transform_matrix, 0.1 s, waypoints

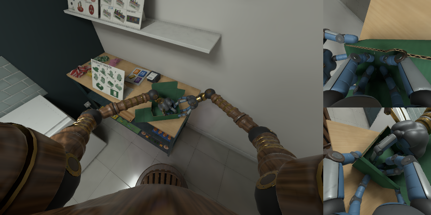R 661 -96 66, -17 80 -58, 98 20 -1, 151, tips 0 -72 180, 47 0 179, 1 98 180, -41 -4 180. L 656 -50 30, 8 -58 -81, -77 48 -42, 30, tips 0 24 178, 25 0 179, 0 -26 180, -26 -1 179. Base. Head 5 55. Camera 107 5 859, 57 5 -82, 9 -100 0
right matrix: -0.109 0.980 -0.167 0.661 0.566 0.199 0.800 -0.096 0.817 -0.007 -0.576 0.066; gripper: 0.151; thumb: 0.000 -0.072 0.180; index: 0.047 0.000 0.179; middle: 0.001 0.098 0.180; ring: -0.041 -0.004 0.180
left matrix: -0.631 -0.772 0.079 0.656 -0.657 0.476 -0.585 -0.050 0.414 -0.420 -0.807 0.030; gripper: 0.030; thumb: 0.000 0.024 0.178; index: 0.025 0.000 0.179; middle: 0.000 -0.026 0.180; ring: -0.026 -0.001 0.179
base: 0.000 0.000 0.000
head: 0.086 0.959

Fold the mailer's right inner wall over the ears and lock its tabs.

right matrix: -0.106 0.982 -0.159 0.665 0.562 0.191 0.805 -0.095 0.820 -0.004 -0.572 0.067; gripper: 0.137; thumb: 0.000 -0.069 0.178; middle: 0.000 0.091 0.181; ring: -0.038 -0.002 0.179
left matrix: -0.629 -0.774 0.070 0.653 -0.655 0.480 -0.583 -0.051 0.417 -0.412 -0.810 0.022; gripper: 0.045; thumb: 0.000 0.039 0.184; middle: 0.001 -0.025 0.179; ring: -0.031 0.004 0.181
head: 0.081 0.961
